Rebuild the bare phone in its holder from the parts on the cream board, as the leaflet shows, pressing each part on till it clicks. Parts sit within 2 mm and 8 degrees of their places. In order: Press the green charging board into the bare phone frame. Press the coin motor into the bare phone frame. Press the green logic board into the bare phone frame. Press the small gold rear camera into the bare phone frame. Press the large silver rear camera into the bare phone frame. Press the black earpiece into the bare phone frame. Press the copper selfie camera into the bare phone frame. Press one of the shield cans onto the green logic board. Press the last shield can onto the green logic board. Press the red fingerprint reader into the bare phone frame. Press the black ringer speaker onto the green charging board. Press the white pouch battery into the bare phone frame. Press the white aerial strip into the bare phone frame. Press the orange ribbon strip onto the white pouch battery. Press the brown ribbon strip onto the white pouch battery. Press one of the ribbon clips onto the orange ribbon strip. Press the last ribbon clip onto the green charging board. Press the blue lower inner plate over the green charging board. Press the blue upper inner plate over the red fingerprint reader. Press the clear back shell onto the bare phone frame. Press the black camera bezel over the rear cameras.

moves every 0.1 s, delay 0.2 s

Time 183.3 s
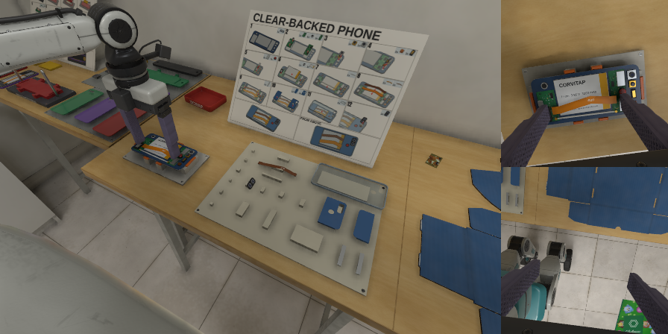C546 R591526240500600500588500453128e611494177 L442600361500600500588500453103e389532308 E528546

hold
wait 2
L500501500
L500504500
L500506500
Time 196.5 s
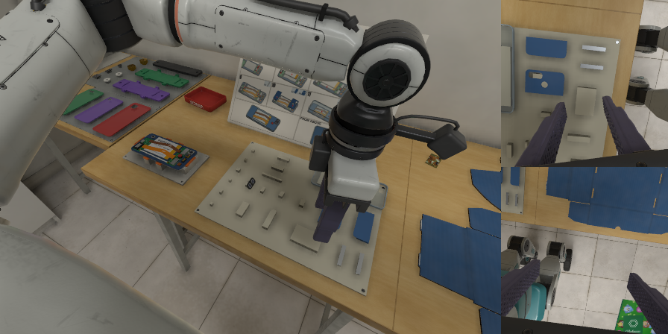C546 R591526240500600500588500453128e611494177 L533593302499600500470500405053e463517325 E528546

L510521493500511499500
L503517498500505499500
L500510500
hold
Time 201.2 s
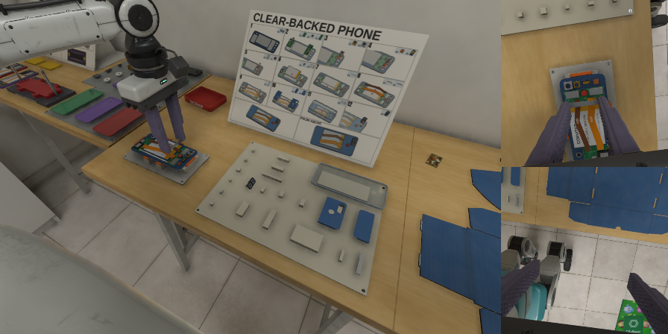C546 R591526240500600500588500453128e611494177 L452597359500600499453499412040e394530312 E528546

hold
hold
hold
L500504499
L501507499500501500500
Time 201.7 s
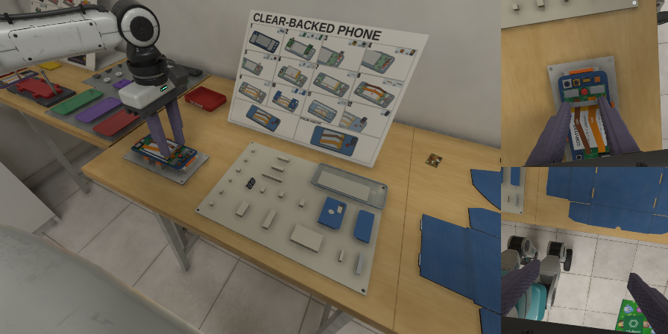C546 R591526240500600500588500453128e611494177 L452599360500600500453500412040e394531312 E528546

L500507499
L500505500
L500503500
L500502500500500500510
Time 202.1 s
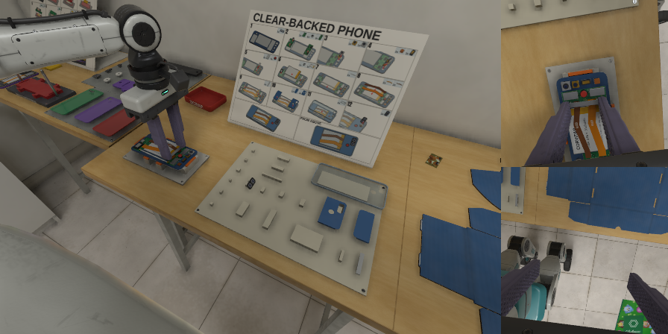C546 R591526240500600500588500453128e611494177 L452601359500600500452500412040e394532312 E528546

L500502500500500500505
hold
L500500500
hold
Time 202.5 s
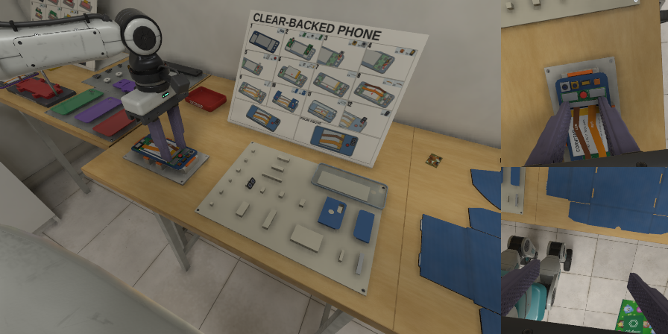C546 R591526240500600500588500453128e611494177 L452602359500600500452500412040e394532312 E528546

hold
hold
hold
L500496500
L500494500
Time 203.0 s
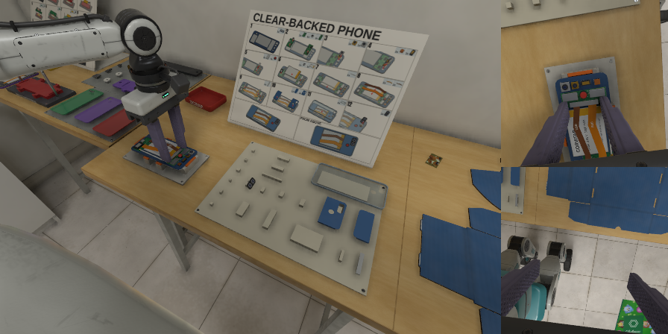C546 R591526240500600500588500453128e611494177 L452602359500600500452500412045e394532312 E528546

L500495500
L500497500500499500500
hold
hold
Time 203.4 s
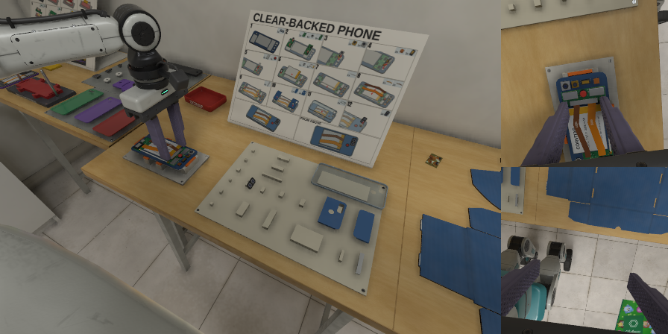C546 R591526240500600500588500453128e611494177 L452600359500600500453500412045e393532312 E528546

L500500500500500500470
hold
hold
hold
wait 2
